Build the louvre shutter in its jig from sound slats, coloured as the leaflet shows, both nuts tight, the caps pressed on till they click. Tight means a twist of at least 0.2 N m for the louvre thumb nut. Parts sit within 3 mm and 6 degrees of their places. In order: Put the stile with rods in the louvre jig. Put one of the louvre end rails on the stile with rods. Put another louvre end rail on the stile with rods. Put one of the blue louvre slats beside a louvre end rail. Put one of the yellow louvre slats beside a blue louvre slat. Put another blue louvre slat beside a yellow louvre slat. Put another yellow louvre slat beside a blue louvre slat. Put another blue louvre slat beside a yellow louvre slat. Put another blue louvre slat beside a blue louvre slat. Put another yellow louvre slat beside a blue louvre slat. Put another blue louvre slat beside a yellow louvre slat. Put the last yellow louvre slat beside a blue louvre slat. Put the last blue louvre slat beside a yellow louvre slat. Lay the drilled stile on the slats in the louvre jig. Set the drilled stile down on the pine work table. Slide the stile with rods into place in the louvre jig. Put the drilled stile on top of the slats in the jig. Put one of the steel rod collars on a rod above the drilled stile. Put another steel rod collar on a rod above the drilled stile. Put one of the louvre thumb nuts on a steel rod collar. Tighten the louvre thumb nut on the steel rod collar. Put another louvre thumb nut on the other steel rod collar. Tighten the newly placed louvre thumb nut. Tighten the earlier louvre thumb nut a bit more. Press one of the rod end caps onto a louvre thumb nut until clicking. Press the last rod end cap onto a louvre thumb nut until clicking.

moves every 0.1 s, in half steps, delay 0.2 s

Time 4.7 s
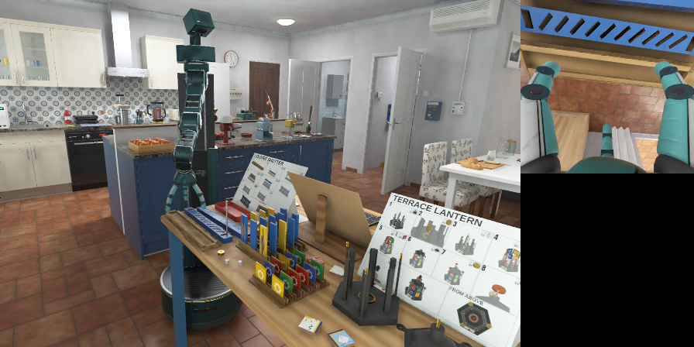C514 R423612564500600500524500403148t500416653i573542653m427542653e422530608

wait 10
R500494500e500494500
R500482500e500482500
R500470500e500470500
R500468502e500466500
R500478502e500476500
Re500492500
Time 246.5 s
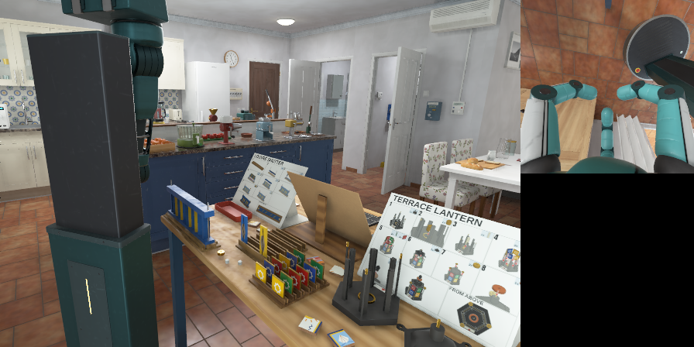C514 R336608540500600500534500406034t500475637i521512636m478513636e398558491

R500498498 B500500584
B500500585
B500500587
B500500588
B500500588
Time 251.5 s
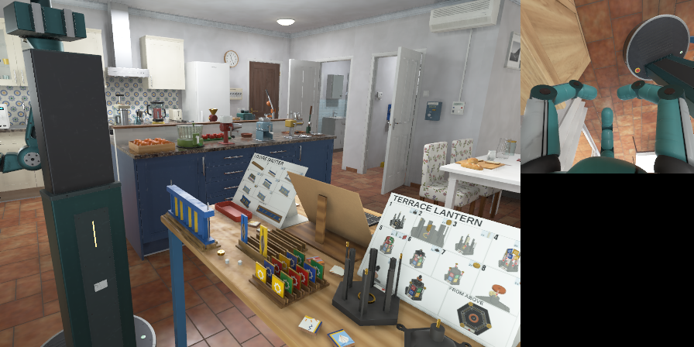C514 R217608499500600500600500493034t500475637i521512636m478513636e288558536

B513499480
B518499475
B522499469
B526499464
R500500502 B529498459
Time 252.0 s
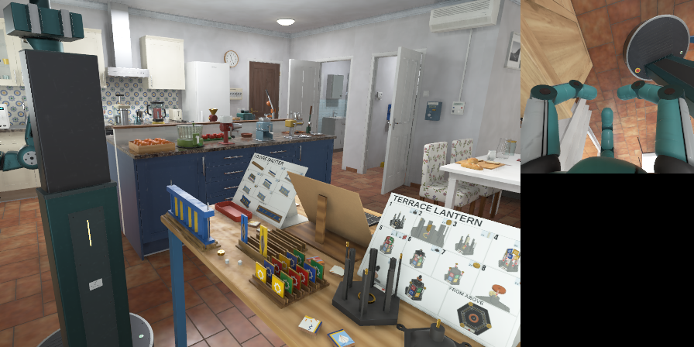C514 R209608512500600500599500485034t500475637i521512636m478513636e282558543

B534498453
R500500504 B537498449
B540498445
B543497439
B547497434
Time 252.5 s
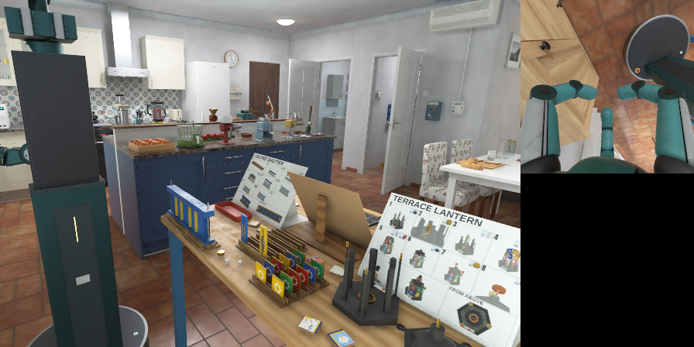C514 R194608545500600500595500467034t500475637i521512636m478513636e271558563

B550497431
B552496428
B554496423
B556496421
B558495419
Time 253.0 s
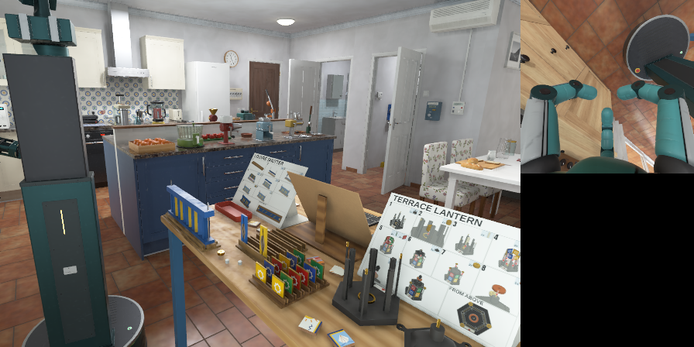C514 R182608596500600500583500444034t500475637i521512636m478513636e262558594

B559495416
B560495416
B561495415
B561494413
B562494413
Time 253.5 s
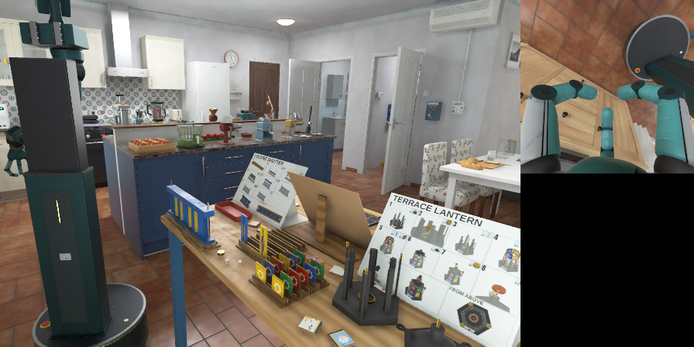C514 R187608659500600500562500421034t500475637i521512636m478513636e262558632

B562494414
B562494415
B560494415
B559495417
B559495420
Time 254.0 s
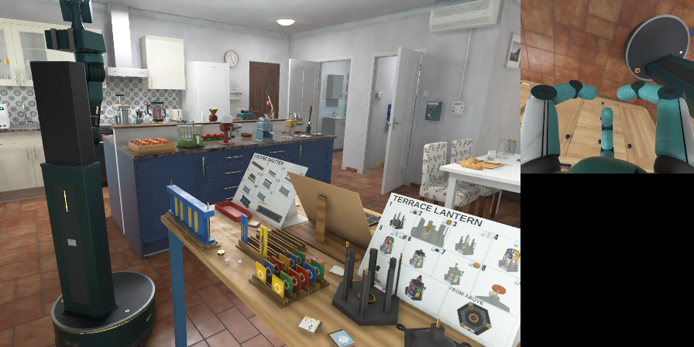C514 R212608720500600500533499406034t500475637i521512636m478513636e274558670

R502498498 B557495422
B555495424
B553496428
B551496432
B548496435
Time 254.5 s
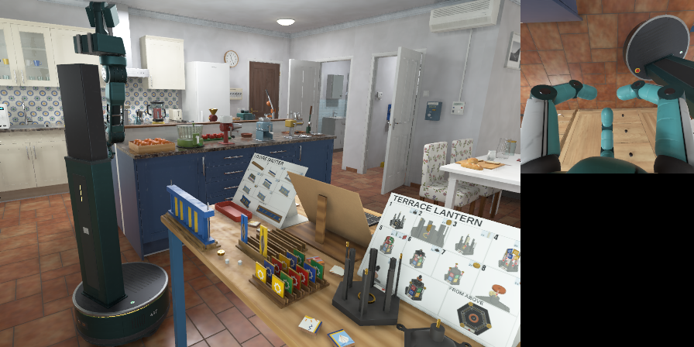C514 R251608766500600499504499400034t500475637i521512636m478513636e296558700

B545497439
B542497445
B539497449
R498500498 B536498454
B532498461
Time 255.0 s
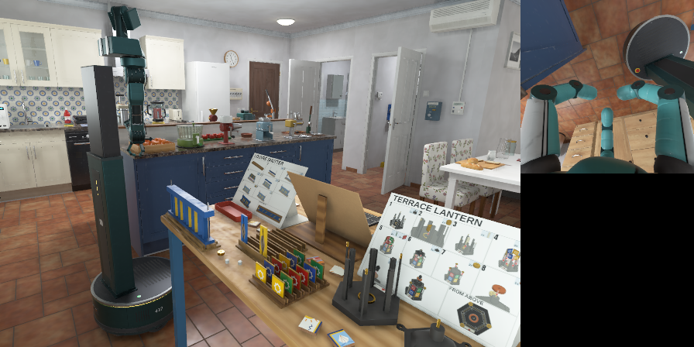C514 R291608793500600500480500402034t500475637i521512636m478513636e319558718

B528499466
B524499471
B521499476
B517499480
B512500486
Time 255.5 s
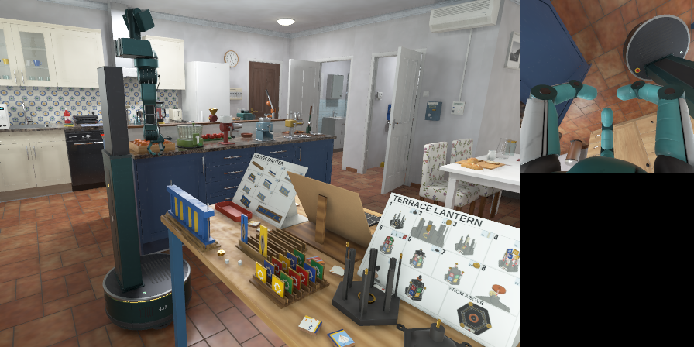C514 R318608804500600500466500406034t500475637i521512636m478513636e334558726

R496500500 B508500491
hold
B505500497
B514500498
B527500499
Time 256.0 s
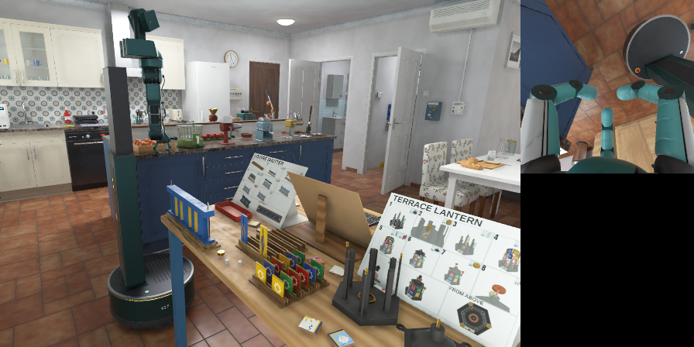C514 R324608807500600500463500407034t500475637i521512636m478513636e339558728

B540500504
R511502505 B550500506
B559501505
B564501505
B566501504
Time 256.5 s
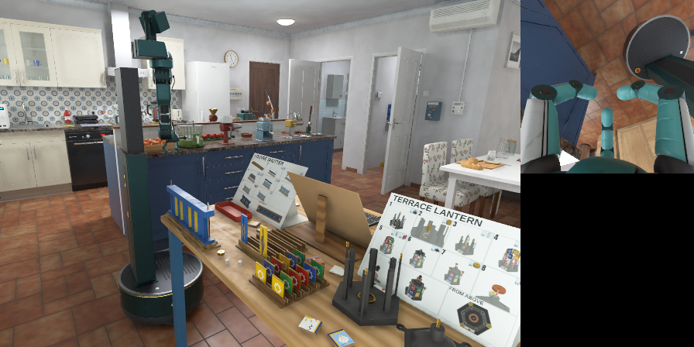C514 R344608819500600500462500407034t500475637i521512636m478513636e357558740

B565501503
B561501503
B554501502
B545501501
B534501501
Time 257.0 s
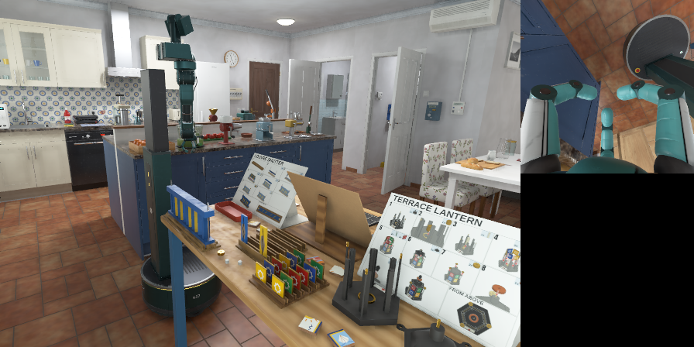C514 R371608836500600500463499407034t500475637i521512636m478513636e385558758

R494498497 B522501500
hold
B502501495
B501501489
B504501483
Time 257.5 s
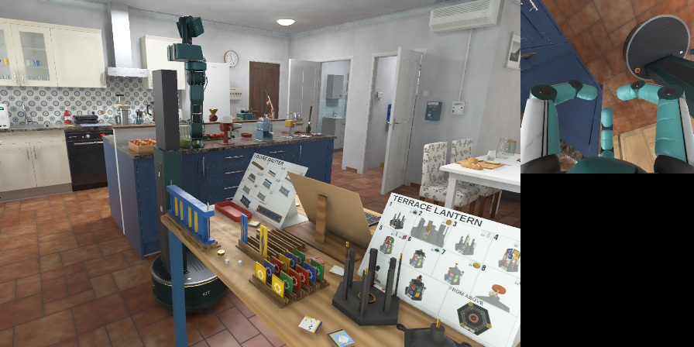C514 R379608842500600500463500407034t500475637i521512636m478513636e393558764

B507501478
B509501473
B510501467
R502500500 B512501461
B513501456
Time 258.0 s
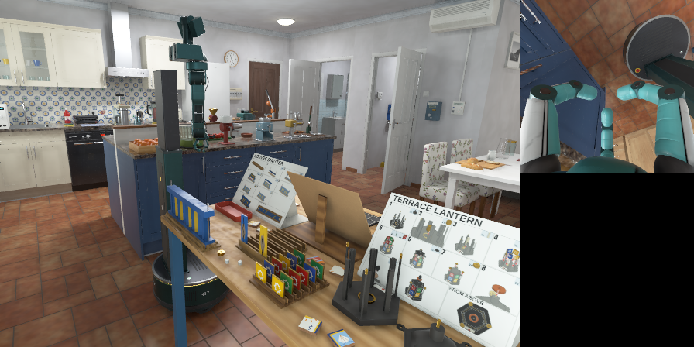C514 R391608844500600500456500410034t500475637i521512636m478513636e399558764

B515500451
B517500446
R504500500 B518500442
B520500436
B521500431
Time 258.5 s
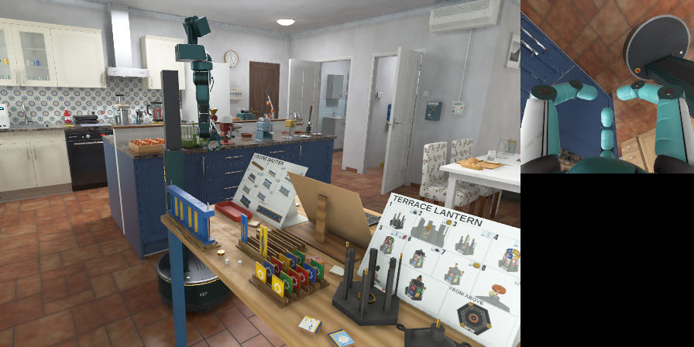C514 R417608845500600500441500419034t500475637i521512636m478513636e411558765

B523499426
B523499422
B524499419
B525498415
B527498412
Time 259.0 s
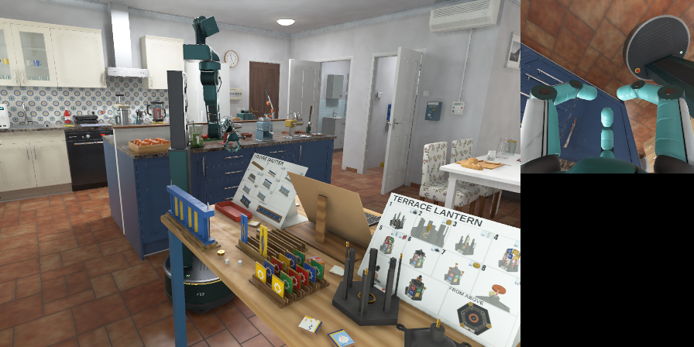C514 R454608838500600500422500437034t500475637i521512636m478513636e429558762

B528498410
B528498409
B528498406
R500500498 B529497405
B529497405
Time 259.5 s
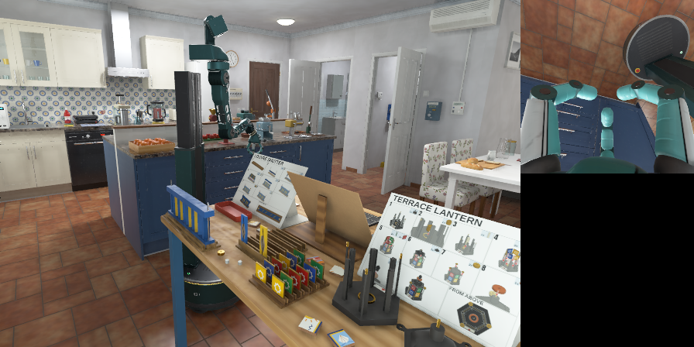C514 R496608817500600500407500463034t500475637i521512636m478513636e448558753

B529497406
B529497407
B529497408
B529497409
B528497411
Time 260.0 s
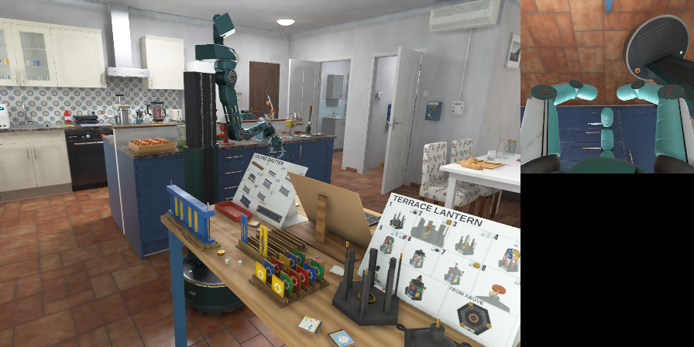C514 R531608782500600500400500496034t500475637i521512636m478513636e465558737

B527497413
B527497416
B527497419
B525497423
B524497427
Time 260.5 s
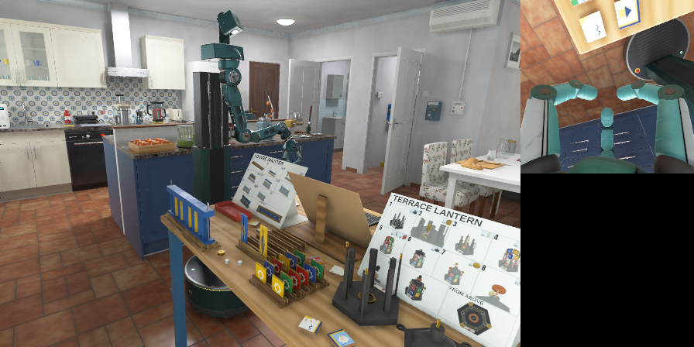C514 R552608739500600500404500527034t500475637i521512636m478513636e475558717

B523498431
R498498502 B522498435
B520498438
B519498441
B517498446
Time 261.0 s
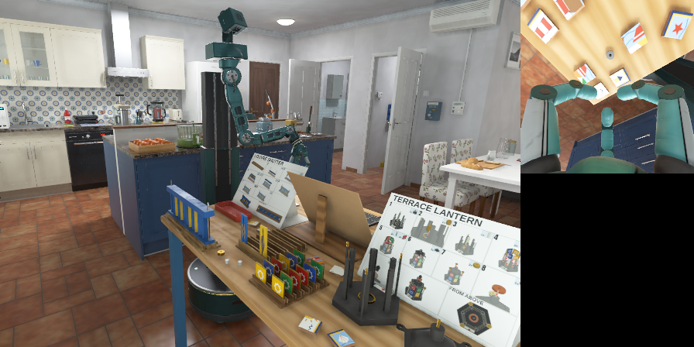C514 R558608701500600500414500551034t500475637i521512636m478513636e478558699

B516498451
B515498456
R500500502 B513498461
B511498466
B509499472
